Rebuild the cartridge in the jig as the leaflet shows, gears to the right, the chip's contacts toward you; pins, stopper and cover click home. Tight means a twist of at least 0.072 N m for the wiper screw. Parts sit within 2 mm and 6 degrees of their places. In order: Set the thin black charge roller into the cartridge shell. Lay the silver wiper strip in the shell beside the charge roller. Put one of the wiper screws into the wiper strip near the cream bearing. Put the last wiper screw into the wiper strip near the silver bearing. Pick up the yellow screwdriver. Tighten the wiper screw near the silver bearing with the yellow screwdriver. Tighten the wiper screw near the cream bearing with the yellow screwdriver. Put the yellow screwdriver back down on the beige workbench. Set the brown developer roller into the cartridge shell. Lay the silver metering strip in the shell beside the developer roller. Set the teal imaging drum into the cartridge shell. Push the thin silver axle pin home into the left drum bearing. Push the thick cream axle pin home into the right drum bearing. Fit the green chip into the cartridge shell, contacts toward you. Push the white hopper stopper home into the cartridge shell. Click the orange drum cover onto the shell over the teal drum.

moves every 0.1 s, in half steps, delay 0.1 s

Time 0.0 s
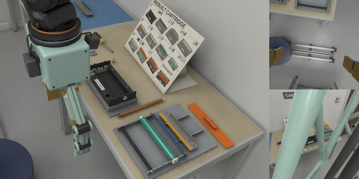C541 R471626355500600500552500414176e405455399

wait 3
R500498500e495504505
Re490510506
Re488512508
Re488512508
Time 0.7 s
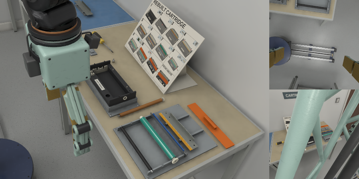C541 R471626355500600500552500414176e404456400

Re488516508
Re486518509
Re483522511
Re481524512
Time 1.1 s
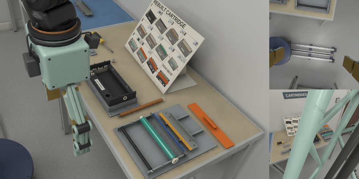C541 R471626355500600500552500414176e401459402

Re481526512
Re481528512
Re481530514
Re479530514
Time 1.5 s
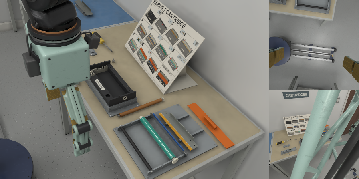C541 R471626355500600500552500414176e397465404

Re481532512
Re481532512
Re481532512
Re483532513
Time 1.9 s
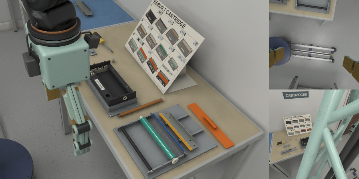C541 R471626355500600500552500414176e392471407

Re483532511
Re483532511
Re483534511
Re485536511
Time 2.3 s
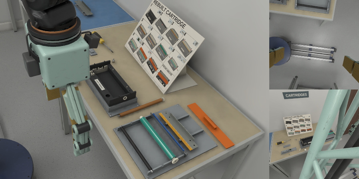C541 R471626355500600500552500414176e388478410

Re486536509
Re486534509
Re486534509
Re488534508
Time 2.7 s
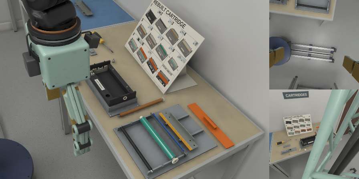C541 R471626355500600500552500414176e385485412

Re490530506
R500502500e493524505
Re495518503
Re497514503
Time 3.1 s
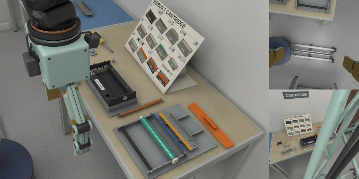C541 R471626355500600500552500414176e382491414

hold
Re498508502
hold
R500502500
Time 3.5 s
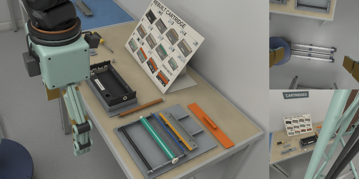C541 R471626355500600500552500414176e381494415

hold
hold
B500501500
B500508500
B500520500
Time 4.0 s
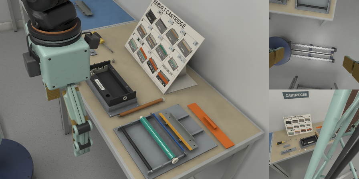C541 R471626355500600500552500414176e381494415

B500534500
B500545500
B500553500
B500557499
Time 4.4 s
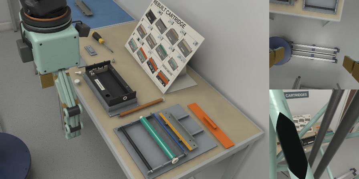C541 R463626368500600501552501414176e375494425

B500558499
B500556500
B500549500
B500539500
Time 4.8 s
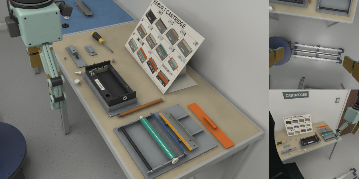C541 R450626389500600500552500414176e362494446

B499527500
B500514500
hold
hold
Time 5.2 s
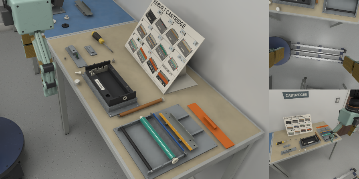C541 R445626398500600499552499414176e355494458

hold
hold
hold
hold
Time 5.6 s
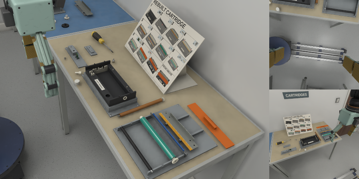C541 R445626397500600500552500414176e356494457

R504504501500498500460
R527520500500484500460
R556540498500466500460
R583560495500450500500
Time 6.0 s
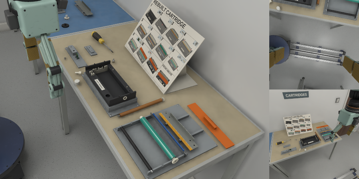C541 R449629397500600500559500419171e358495456

R597568494500442498460
R603574496500438498460
R605576496498438498460
R605574498499438496460
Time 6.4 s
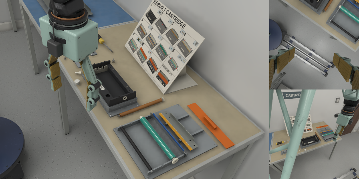C541 R470644396498600501587502451117e377504449

R605574498499438494460
R605574496499436494460
R605574496499436494460
R606574494499436494460
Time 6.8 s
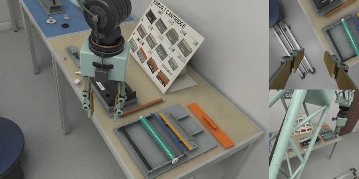C541 R492659396498600501600502497059e398518443

R604576494499438494472
R597574496499442494500
R584570498499450494500
R558562498499466494500
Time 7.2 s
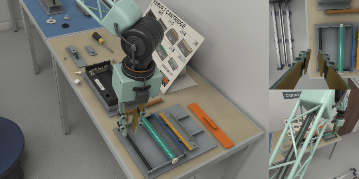C541 R513675395498600501591502540024e417535438

R531548497499482494500
R513526499
R502508498499498496500
R498498500
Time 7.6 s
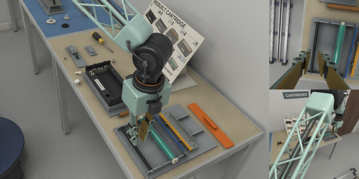C541 R519684395499600501586501552024e425544437

hold
R500502500
R499520504
R496538507
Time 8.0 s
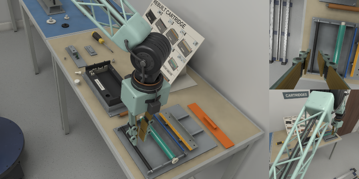C541 R519684395500600500586500552024e424544437

R494552509
R494550507
R497542503
R498528502
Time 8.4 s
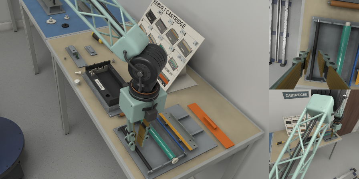C541 R518694397500600501586500552024e426547436

R500512502
hold
R500500500
R500500500498500500485
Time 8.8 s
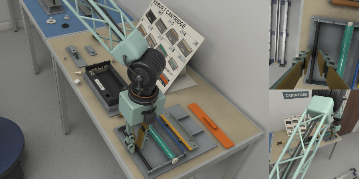C541 R518697397500600500586500552024e428548436

R500500500
hold
hold
R500500500500500500497
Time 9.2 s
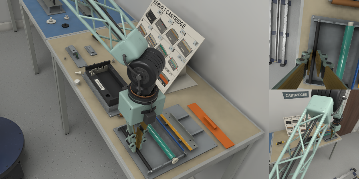C541 R518697397500600500586500552011e427548437

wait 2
R500476500
R500450502
R497422516
R490418535
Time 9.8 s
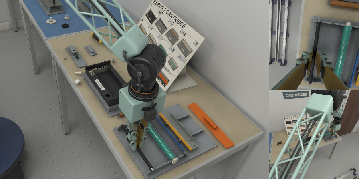C541 R518692397500600500586500552011e426545437

R479438569
R471468598
R467492616
R464496617
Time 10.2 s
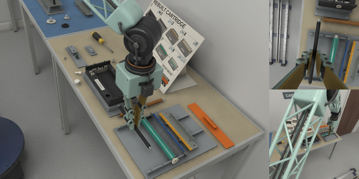C541 R514679410501600499586500552011e419534447

R464498619
R464500619
R464500619
R464500619
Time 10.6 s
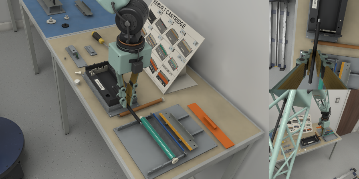C541 R506679436501600498586500552011e413525461

R464500619
R464500619
R465502615
R469504608
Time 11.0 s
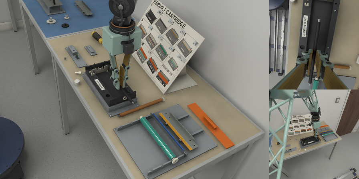C541 R498679461501600498586500552011e408518475

R476512581
R485520550
R493514523
hold
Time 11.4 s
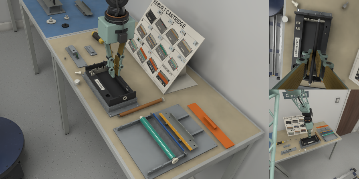C541 R493681479501600498586501552011e406516484

R500500498504500501500
hold
hold
hold
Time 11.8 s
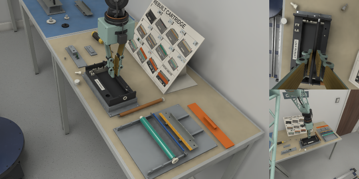C541 R493682480500600500586500552011e407517484

hold
R502510502
R502520502
R500526500
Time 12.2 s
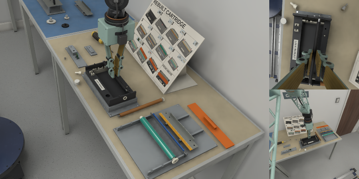C541 R493683480500600500586500552011e407517484

R498524500
R500522500
R500522500
R500522500
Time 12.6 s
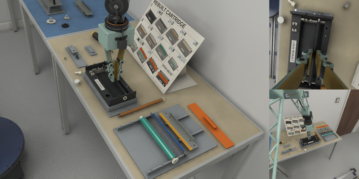C541 R493689480500600500586500552011e410519484

R500522500
hold
hold
hold
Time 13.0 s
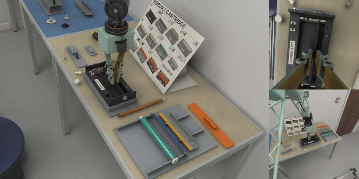C541 R493692480500600500586500552011e412521483

R500502500
hold
hold
R500500500500500500504
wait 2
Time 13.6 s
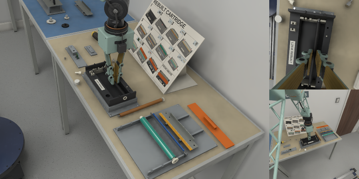C541 R493692480500600500586500552014e412521483

hold
R500502500
hold
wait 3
R500478498
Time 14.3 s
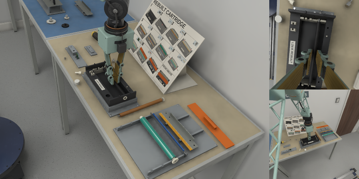C541 R493692480500600500586500552015e412521483

R507454495
R527436477
R552440458
R575460436
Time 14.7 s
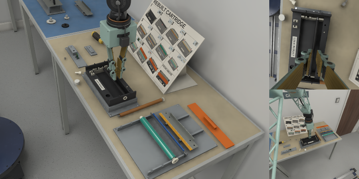C541 R497682477501600500586500552015e409518483

R591486428
R599502419
R599502419
R599502419
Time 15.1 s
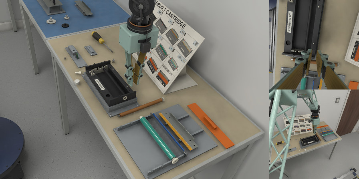C541 R516678461499600501586501552015e418526475

R599504419
R599504419
R599502419
R597504419
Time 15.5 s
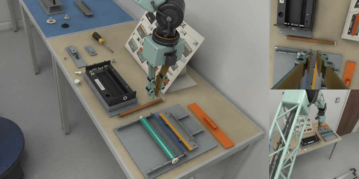C541 R536678444498600501586501552015e431542465

R597504419
R594506424
R587510431
R565520446
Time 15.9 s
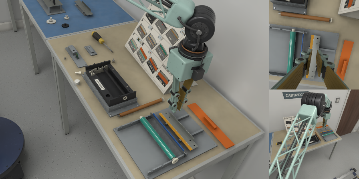C541 R556678428498600501586501552015e445563456

R542528466
R522520484
hold
hold
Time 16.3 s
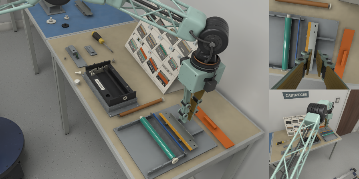C541 R564682422499600501586501552015e452578451

hold
R499522506
R496542509
R496556511
